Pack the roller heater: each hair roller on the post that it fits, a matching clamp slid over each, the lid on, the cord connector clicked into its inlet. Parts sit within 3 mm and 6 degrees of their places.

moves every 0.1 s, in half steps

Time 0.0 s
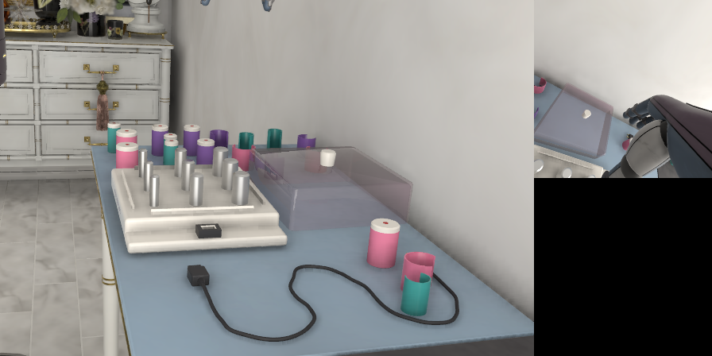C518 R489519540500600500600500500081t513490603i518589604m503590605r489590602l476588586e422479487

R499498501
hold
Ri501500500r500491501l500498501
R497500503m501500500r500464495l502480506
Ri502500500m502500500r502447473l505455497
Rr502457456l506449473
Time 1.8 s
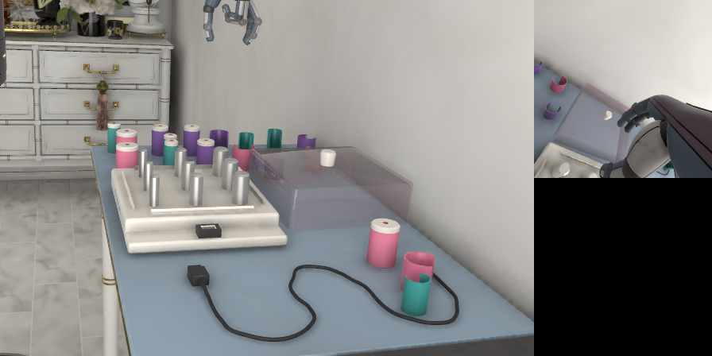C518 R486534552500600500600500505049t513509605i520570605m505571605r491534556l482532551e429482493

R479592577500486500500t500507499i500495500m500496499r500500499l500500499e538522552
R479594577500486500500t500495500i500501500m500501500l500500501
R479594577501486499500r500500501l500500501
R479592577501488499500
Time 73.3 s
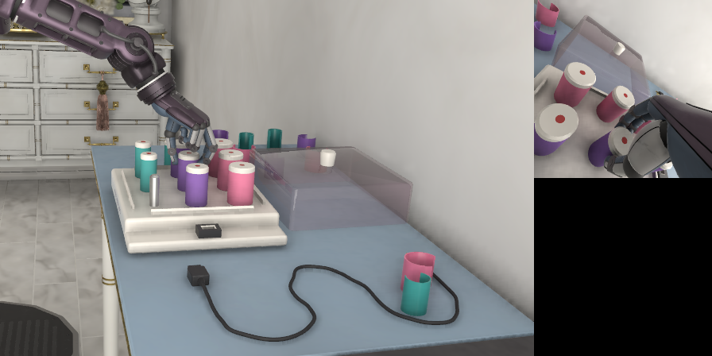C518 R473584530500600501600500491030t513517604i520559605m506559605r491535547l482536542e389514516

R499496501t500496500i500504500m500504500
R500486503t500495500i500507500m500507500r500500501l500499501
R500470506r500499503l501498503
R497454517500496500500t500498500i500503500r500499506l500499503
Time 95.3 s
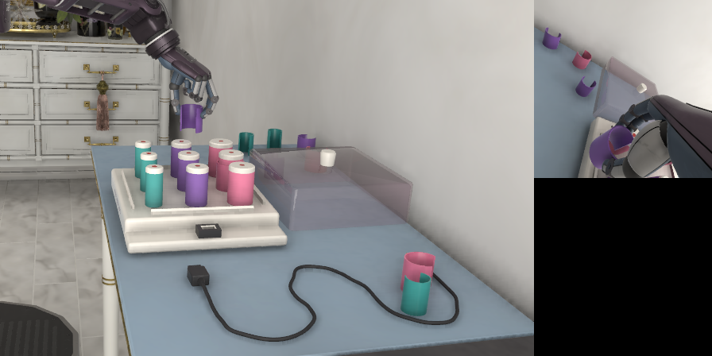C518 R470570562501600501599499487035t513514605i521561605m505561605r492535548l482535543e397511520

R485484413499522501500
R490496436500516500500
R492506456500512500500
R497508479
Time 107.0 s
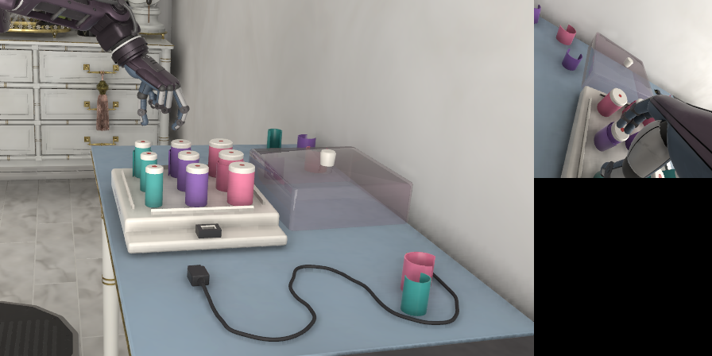C518 R459573555499600499598500478045t513510605i520567605m505569605r492534553l482533547e388512516

R562504603500490500500r500500502e613484548
R561508604501488499500r500500501l500500501e610484557
R561512601501488499500l500500501e599490563
R560514600501488499500l500500501e592494570
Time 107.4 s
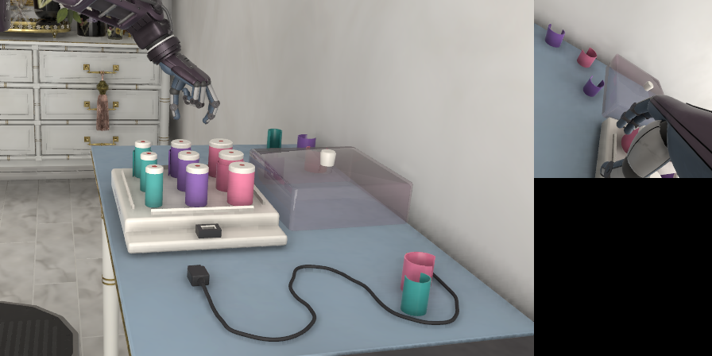C518 R471575574499600499599500485045t513510605i520567605m505568605r492534555l482533549e409509527

R560516600500488500500
R560516603500488500500l501500501
R560516603501488499500
R558516601500488497500
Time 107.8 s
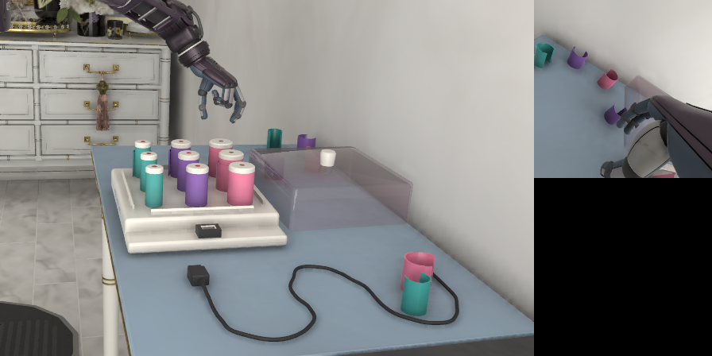C518 R482578591499600499600501492045t513510605i520567605m505568605r492534555l482533549e424510542

R558516601500488497500
R558516601500488497500e551512594
R560516600501488499500e547514601
R560516600501490499500e540516605
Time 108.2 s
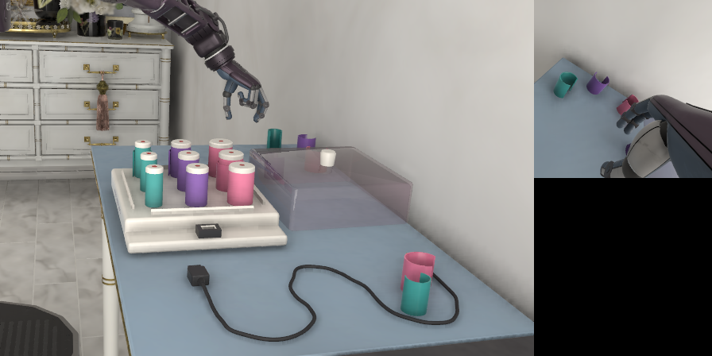C518 R495581612500600500600500500045t513510605i520567605m505568605r492534555l482533550e435512560

R560514600501490499500e533522609
R558514599500490497500e523528610
R553514590500492497500e515528611
R545512578500494497500
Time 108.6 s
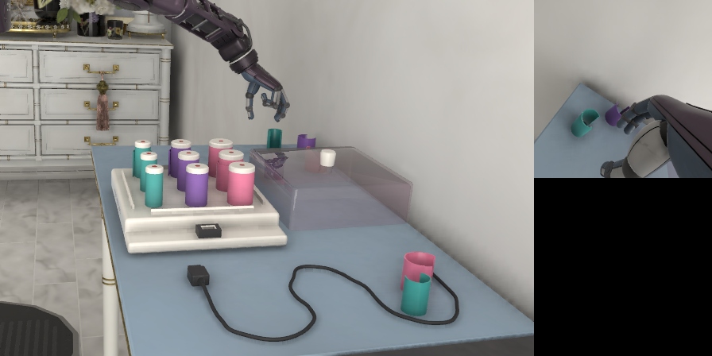C518 R506585631499600500600501507045t513510605i520567605m505568605r492534555l482533550e440517581

R537508561
R525506542500496497500
R515502522
hold
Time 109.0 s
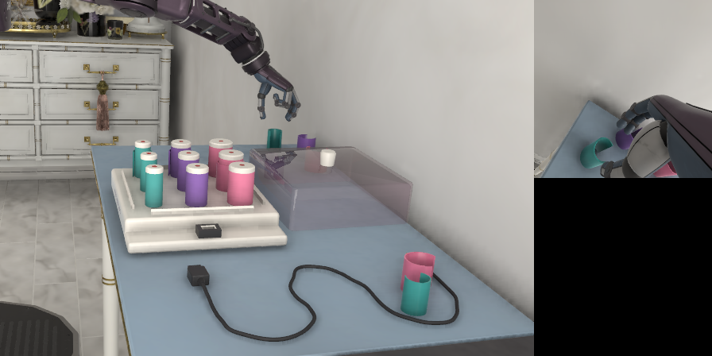C518 R512586640500600500600500509045t513510605i520567605m505568605r492534555l482533550e440521595

hold
hold
R497500500
hold
R497512500t500505500i500495500m500495500
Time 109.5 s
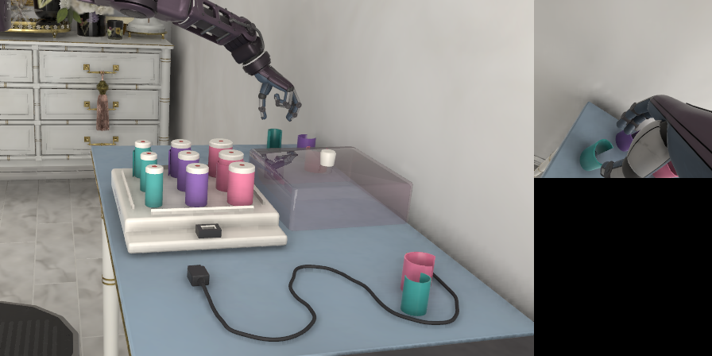C518 R512586640501600500600499509045t513510605i520567605m505568605r492534555l482533550e440521595

R497536500499502501500
R496552501t500505500i500495500m500495500
R496554501t500505500i500495500m500495500
R497538500500500500500t500504500i500495500m500495500
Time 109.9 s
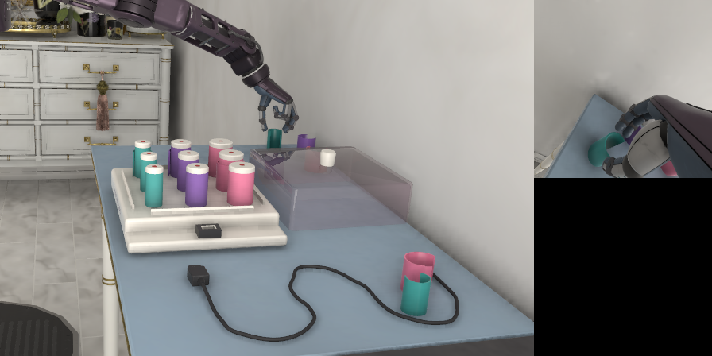C518 R512594640500600500600500508033t513516605i520561605m505562605r492534555l482533550e438527598

R497520500t500504500i500495500m500495500
R499506501t499500500i499500500m500498500
Rt500507498i499498499m500498499
Rt501515497i499495499m500495498r500500498l500500498
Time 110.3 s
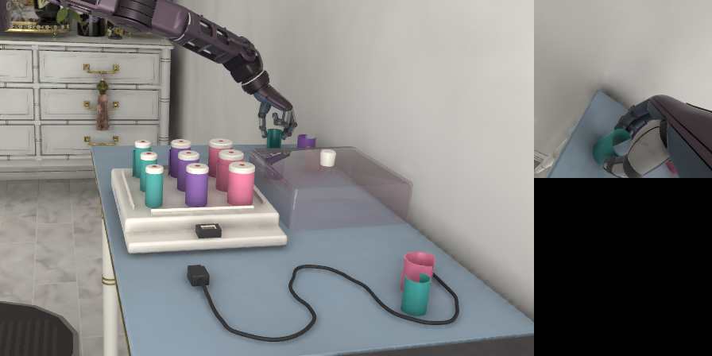C518 R512597640499600500600501508030t513517605i520559605m505559605r492534555l482533550e437529600

Rt502520495i499492498m500493497
R496492498t502518495r500500497
R495480494i499490498m500491497l501500498
R488468478500502500500r500500498
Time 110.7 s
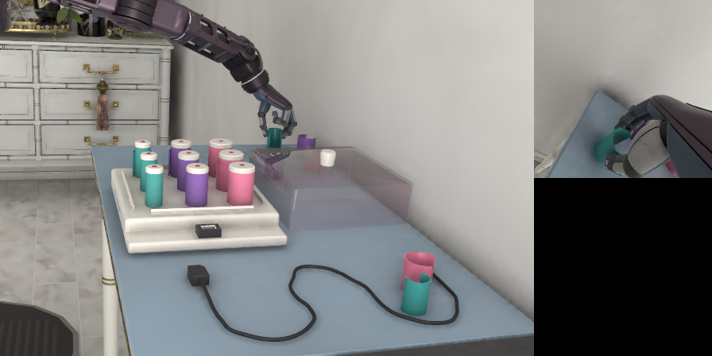C518 R511596639500600500600500508027t513520604i520559605m505559605r492534553l482533547e438528598

R476464457t501517496r500500498l500500498
R465460429500504500500e509450391
R453460408500506500500r500500498l500500498e499446375
R446460395501510501500e487450371
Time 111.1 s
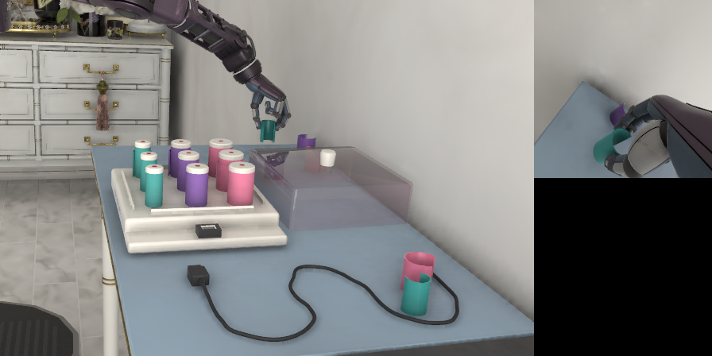C518 R506589628500600500600500506027t513519604i520558605m506558605r492534550l482533545e439519580

R445460390501510501500t502518495r500500498l500501498e474460372
R444462389499510501500e464466378
R444464389499510501500
R444466389499510501500r500501499l500501499
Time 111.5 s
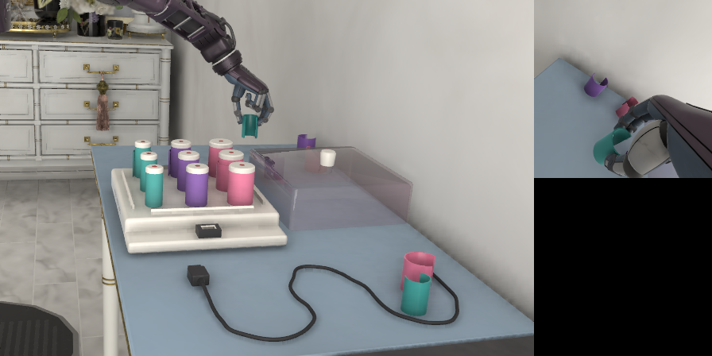C518 R497583609500600500600500500027t513519604i520558605m506558605r492534549l482534543e433512557

R444466389500512503500e442476396
R445466387500512503500e433478401
R445468387500512503500
R444468386500512500500m499492498r500501499
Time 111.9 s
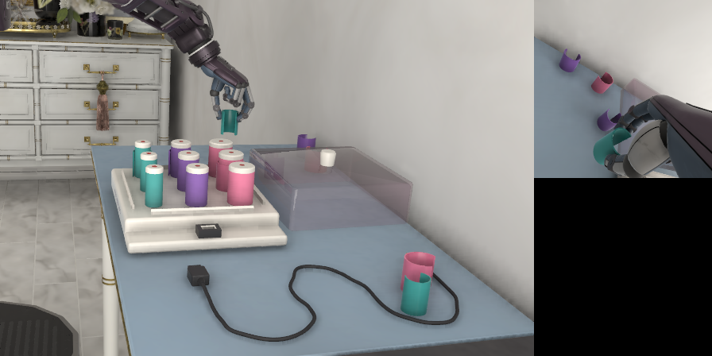C518 R486576586500600500600500492027t513519604i520558605m506558605r492535548l482535543e421509538

R444470389500512500500
R444470389499512501500
R445472387499510501500
R445472387499510501500
